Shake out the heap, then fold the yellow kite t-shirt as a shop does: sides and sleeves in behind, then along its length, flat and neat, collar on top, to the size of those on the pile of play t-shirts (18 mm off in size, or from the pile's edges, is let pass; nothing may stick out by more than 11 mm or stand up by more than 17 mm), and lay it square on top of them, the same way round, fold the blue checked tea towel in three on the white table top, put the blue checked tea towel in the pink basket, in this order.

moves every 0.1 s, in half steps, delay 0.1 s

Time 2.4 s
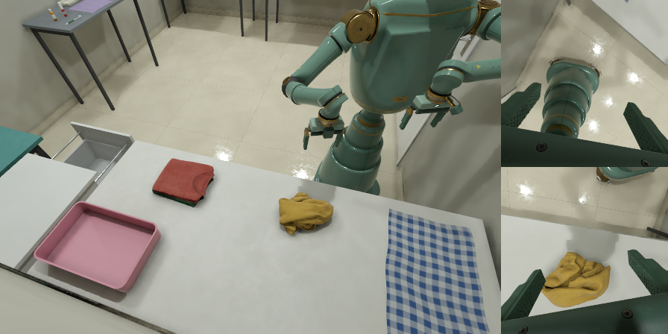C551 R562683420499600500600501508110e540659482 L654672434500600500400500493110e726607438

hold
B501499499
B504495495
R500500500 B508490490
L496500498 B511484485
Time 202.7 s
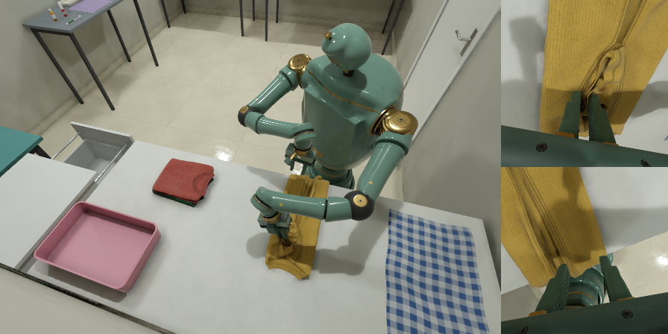C551 R543718417500600500412500547040e493682465 L525734351533592480588463471017e578675351

hold
hold
L500498500500500500511
hold
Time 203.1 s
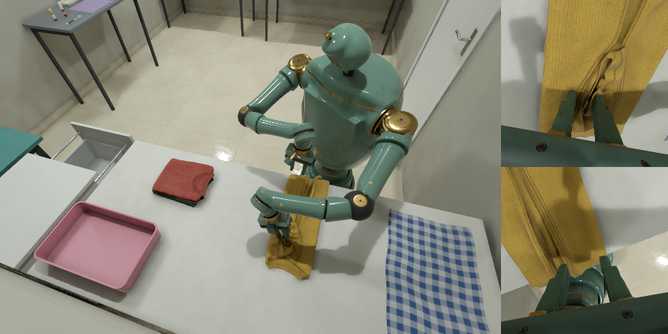C551 R543718417500600500412500547040e493682465 L525734351533592480588463471034e578675351

L501496502
L501492502
L500488500500500500504
L497480500
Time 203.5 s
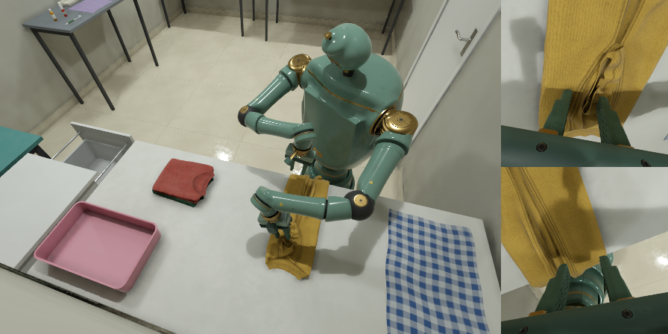C551 R543718417500600500412500547040e493682465 L525732351533592480588463471038e578674350

L497474502
L495468504
L495466504
L496476501
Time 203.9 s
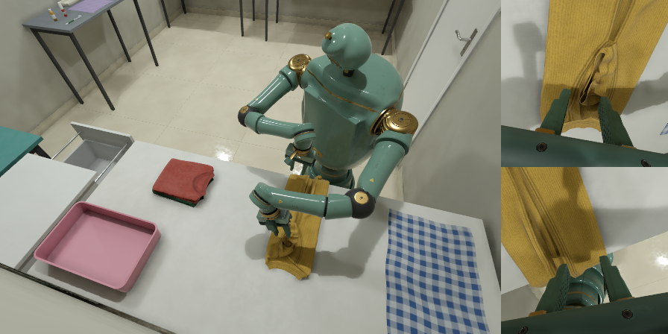C551 R543718417500600500412500547040e493682465 L524726352533592480588463471038e577670350

L498492501500500500505
hold
hold
L501498502500500500497
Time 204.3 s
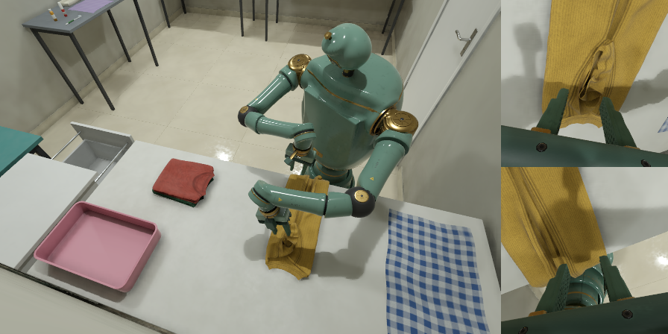C551 R543718417500600500412500547040e493682465 L523725352533592480588463471043e577669350

hold
hold
L502500499
hold
hold
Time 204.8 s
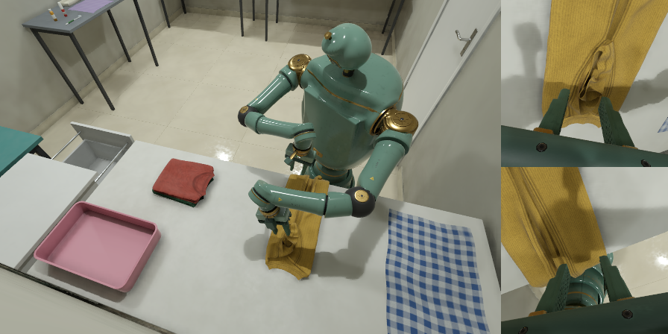C551 R543718417500600500412500547040e493682465 L524725352533592480588463471040e577669350

hold
L506500501506512508497
L512502499512524516504
L515502496514526519500
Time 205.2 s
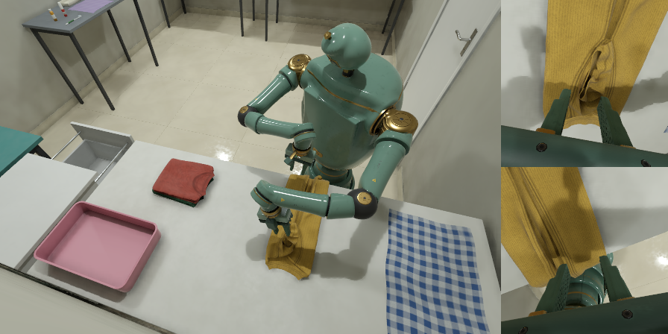C551 R543718417500600500412500548040e493682465 L524725351525595482587469461034e582672347

L512502499514528519497
L508502501514528519500
L507502502516528518497e548538491
L504502502517528520500
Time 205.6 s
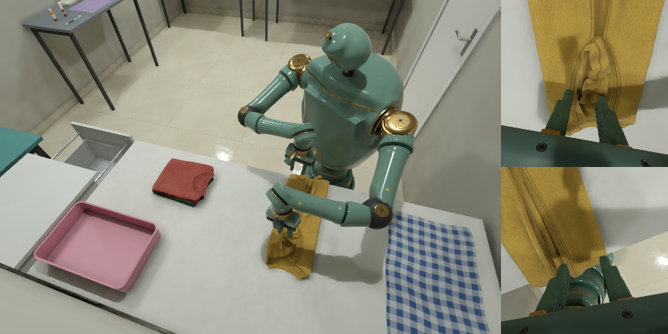C551 R543718417500600500412500548040e493682465 L526726351508599489580487441028e593679344

L501502502514526519500
L501508502508516511500
L501514502
L500520500
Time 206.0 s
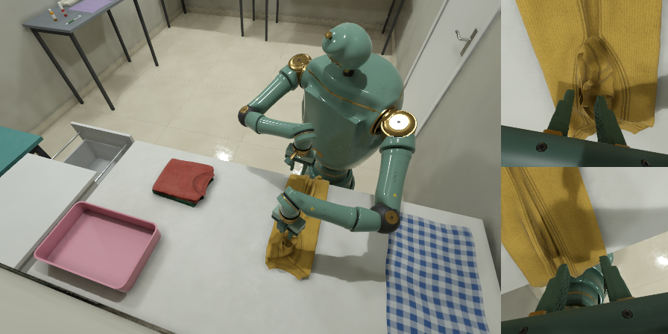C551 R543718417500600500412500548040e493682466 L527728351498600495572498431028e599684343

L500526503
L501522502
L500516500
L500508500
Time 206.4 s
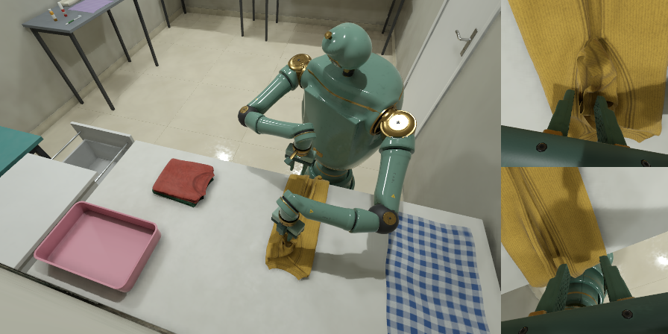C551 R543718417500600500412500547040e493682465 L526732351499600496573498431028e599686345

hold
hold
L503498500498500501493
hold
L500500500500500500500
